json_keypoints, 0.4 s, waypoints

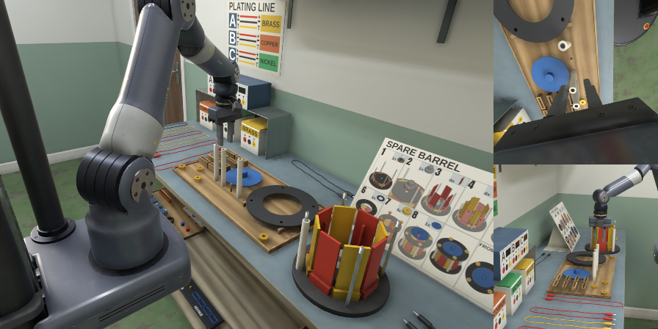R 482 250 205, -1 0 -100, -99 -12 1, 32. Base. Camera -73 -557 605, 56 70 -45, 79 -61 4
{"arm": {"points": [482.5, 250.3, 324.8, 507.9, 253.2, 204.7, 456.0, 247.2, 204.9]}, "base": [0.0, 0.0, 0.000]}

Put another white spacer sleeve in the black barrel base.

{"arm": {"points": [493.3, 321.4, 306.4, 519.4, 322.3, 186.4, 467.2, 322.4, 186.4]}, "base": [0.0, -0.1, 0.000]}
